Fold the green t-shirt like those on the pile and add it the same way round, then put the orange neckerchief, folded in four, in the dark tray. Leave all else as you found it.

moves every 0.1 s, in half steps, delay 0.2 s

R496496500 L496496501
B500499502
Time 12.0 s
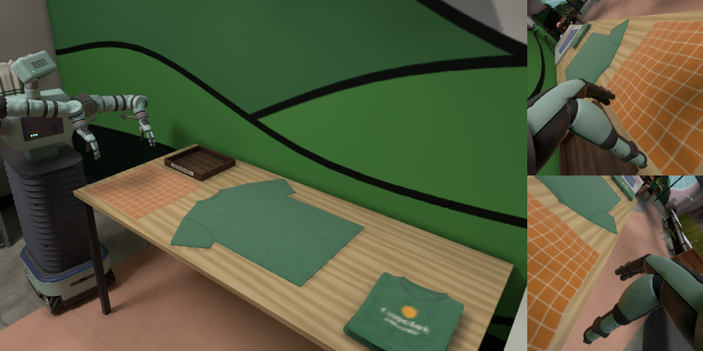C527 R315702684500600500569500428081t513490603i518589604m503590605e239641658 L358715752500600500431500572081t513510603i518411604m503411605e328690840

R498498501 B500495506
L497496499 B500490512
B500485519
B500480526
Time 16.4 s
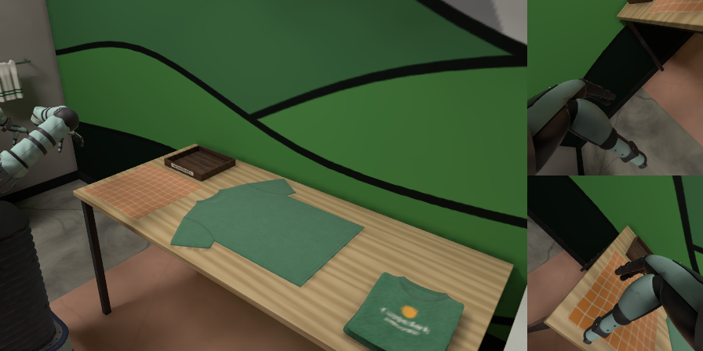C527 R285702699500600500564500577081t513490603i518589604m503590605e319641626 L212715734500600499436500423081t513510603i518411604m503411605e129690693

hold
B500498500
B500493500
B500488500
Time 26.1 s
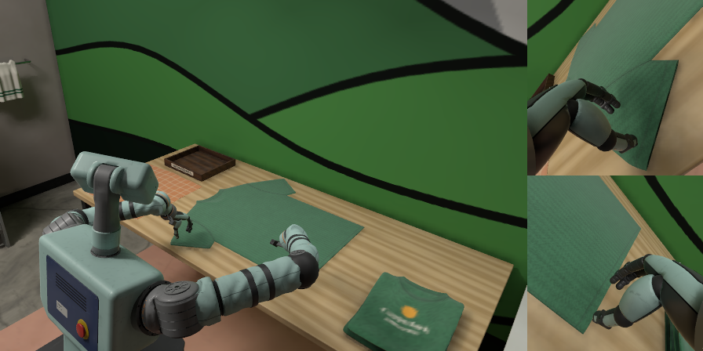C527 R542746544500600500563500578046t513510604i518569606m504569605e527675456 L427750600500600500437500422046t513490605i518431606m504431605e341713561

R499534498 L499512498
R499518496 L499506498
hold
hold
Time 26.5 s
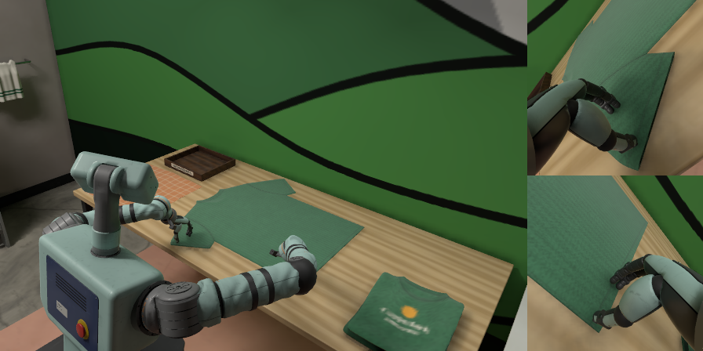C527 R542754544500600500563500577046t513510604i518569606m504569605e526680457 L427754599500600500437500422046t513490605i518431606m504431605e341715560

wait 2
R499498498 L499498498
R499502498 L499500498
R499502498 L499502498
R499502498 L499504498
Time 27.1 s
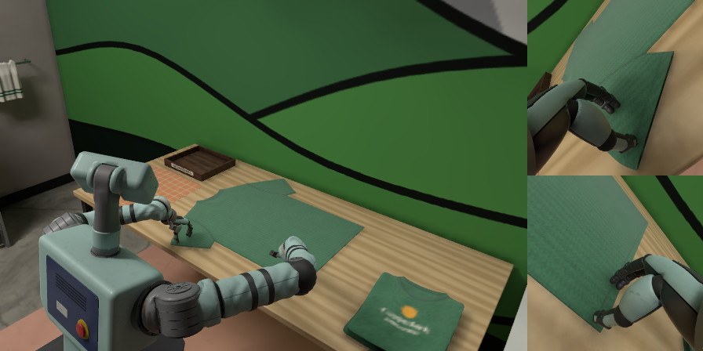C527 R542754544500600500563500578046t513510604i518569606m504569605e526680457 L427754599500600500437500422046t513490605i518431606m504431605e341715560

R499504498 L499502498
L499502498
R499502496
hold
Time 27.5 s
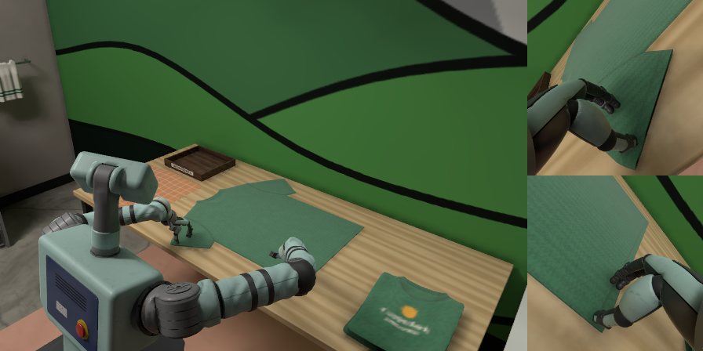C527 R542755544500600500563500578046t513510604i518568606m503568605e526680457 L427755599500600500437500422046t513490605i518431606m504431605e341716559

hold
Rt500505500i500495500m500495500 Lt500496500i500505500m500505500
hold
Rt500505500 Lm500505500
Rt500504500i500494500m500495500 Lt500496500i500505500m500505500
Rt500504500i500494500 Lt500496500i500506500m500505500
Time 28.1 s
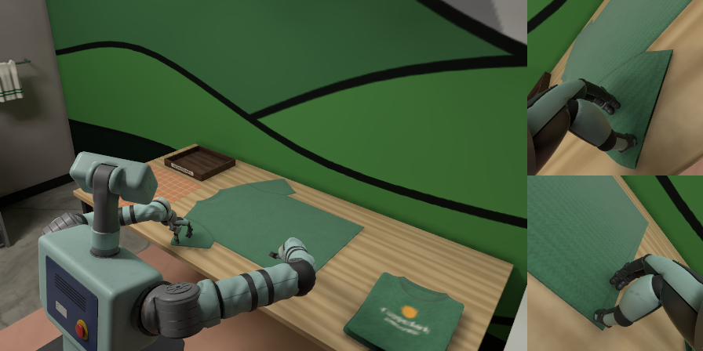C527 R542755544500600501563499578039t513513605i518566606m503565605e526680457 L427755599500600500437500422041t513488605i518434606m504434605e341716559

Rt500504500i500494500m500495500 Lt500496500i500506500m500505500
Rt500504500i500493500m500495500 Lt500495500i500506500m500505500
Rt500504500i500493500 Li500506500m500505500
Rt500505500i500493499m500496500 Lt500495500i500507500m500505500
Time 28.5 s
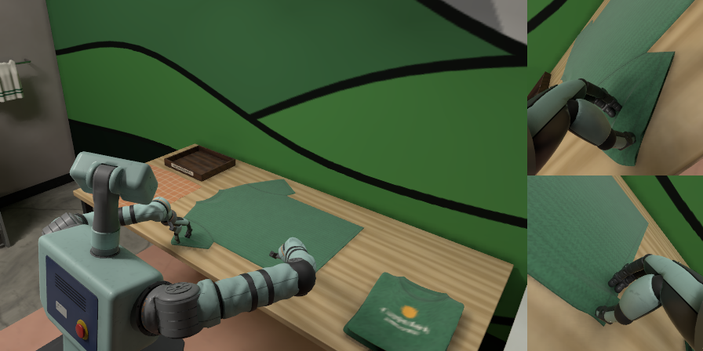C527 R542755544500600501563499578031t513517605i518561606m503561605e526680457 L427755599500600500437500422033t513485605i518439606m504439605e341716560

Rt500505500i500492499m500496500 Lt500495500i500507500m500505500
Rt500505500m500496501 Lt500495500i500507500m500505500
Rt500505500i500495500m500496501 Lt500494500i500508499m500505500
Rt500505500i500495500m500495500 Lt500494500i500508499m500505500
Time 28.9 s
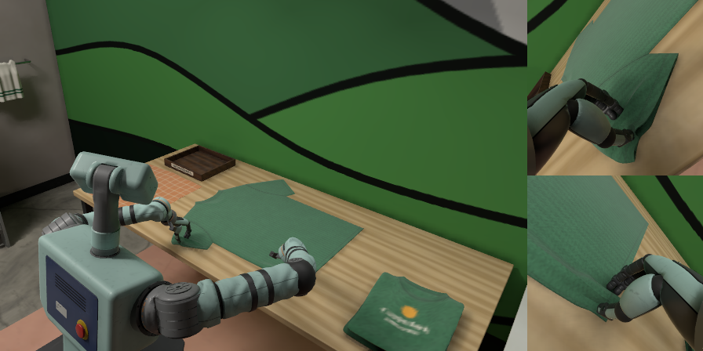C527 R542755544500600501563499578021t513521605i518554605m503556605e526680457 L427755599500600500437500422024t513481605i518445606m504444605e341716560

Rt500505500i500495500m500495500 Lt500494500i500508499m500505500
Rt500506500i500494500m500495500 Lt500494500i500506500m500505500
Rt500506500i500494500m500495500 Lt500493500i500506500m500505500
Rt500507499i500493499m500495500 Lt500493500i500507499m500505500
